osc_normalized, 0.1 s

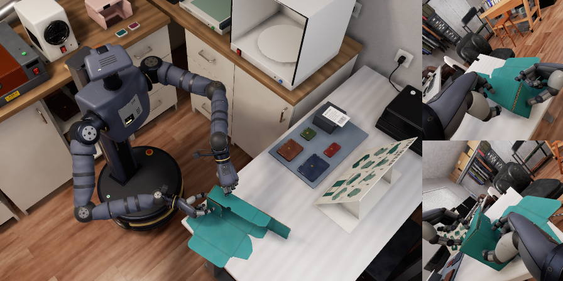R 630 -111 883, 54 84 -5, 84 -54 -1, 34, tips 15 13 124, 15 81 126, 6 44 74, -10 40 66, -21 39 60. L 667 -52 945, 7 -5 -100, -79 61 -9, 18, tips 15 -22 124, 16 -68 125, 7 -44 74, -9 -40 66, -21 -39 60. Base. Camera 1077 -697 2418, -34 46 -82, 82 57 -1

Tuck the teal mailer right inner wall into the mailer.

[0.000, 0.000, 0.000, 0.000, 0.000, 0.000, 0.30, 0.000, 0.000, 0.000, 0.000, 0.000, 0.000, 0.000, 0.000, 0.000, 0.000, 0.000, 0.000, 0.000, 0.000, 0.000, 0.001, 0.010, -0.005, -0.046, -0.057, -0.041, 0.55, 0.000, 0.000, 0.000, 0.000, 0.000, 0.000, 0.000, 0.000, 0.000, 0.000, 0.000, 0.000, 0.000, 0.000, 0.000, 0.000, 0.000, 0.000]
